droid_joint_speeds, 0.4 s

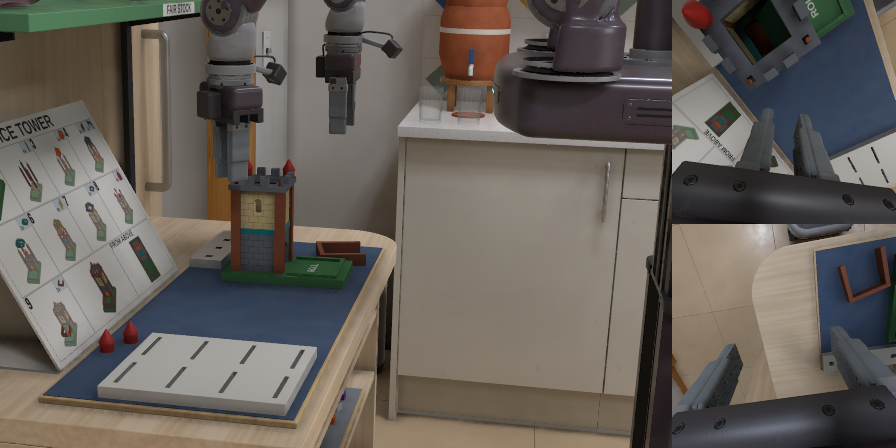R joints 10 14 50 86 0 30 -12, 419 -256 209, 0 0 -100, -3 100 0, 94. L joints -10 42 25 75 1 38 57, 512 108 188, 0 -1 -100, -74 67 -1, 24. Torso joints 894. Base. Camera 112 1452 467, 18 -95 -25, -98 -19 2

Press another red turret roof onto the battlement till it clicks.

[0.00, -0.01, 0.00, 0.01, 0.00, -0.01, 0.00, 0.00, 0.37, 0.38, 0.07, -0.20, -0.03, -0.25, 0.33, 0.74, 0.000, 0.000, 0.000, 0.000]
